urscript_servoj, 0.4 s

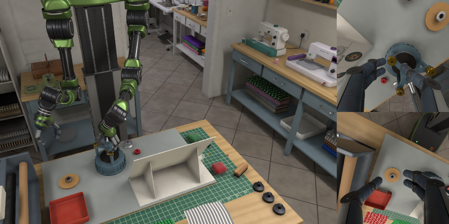R joints 21 3 122 -25 -92 -147, 451 -410 1085, -1 0 -100, -47 88 1, 45, tips 0 -32 145, 12 30 146, -12 30 146. L joints -30 44 48 38 -105 76, 577 -143 1034, 0 0 -100, -77 -64 0, 30, tips 0 24 145, 12 -23 146, -12 -23 146. Torso joints 780. Base. Camera 1696 -336 1971, -76 35 -55, 42 91 0
servoj([0.3591, 0.0465, 2.1224, -0.4412, -1.6114, -2.5632]) # right
rq_move(164) # right
set_thumb([0.000, -0.032, 0.145]) # right
set_index([0.012, 0.030, 0.146]) # right
set_middle([-0.012, 0.030, 0.146]) # right
servoj([-0.5256, 0.7747, 0.8444, 0.6697, -1.8283, 1.3247]) # left
rq_move(195) # left
set_thumb([0.000, 0.024, 0.145]) # left
set_index([0.012, -0.023, 0.146]) # left
set_middle([-0.012, -0.023, 0.146]) # left
set_torso([0.780])
set_base([0.000, 0.000, 0.0000])

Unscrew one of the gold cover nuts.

servoj([-0.5246, 0.7849, 0.7784, 0.6615, -1.7852, 1.2887]) # left
set_thumb([0.000, 0.023, 0.145]) # left
set_index([0.012, -0.022, 0.147]) # left
set_middle([-0.012, -0.024, 0.146]) # left
set_base([0.000, 0.000, -0.0002])
